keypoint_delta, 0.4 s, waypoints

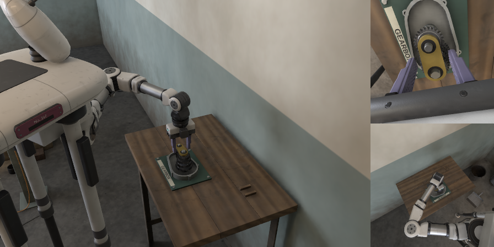R -40 858 1166, -1 100 0, 92 1 38, 53. Base. Camera 976, -1 53 85, 100 3 0

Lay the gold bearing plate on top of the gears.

R500478499500500501500500500 B500500500
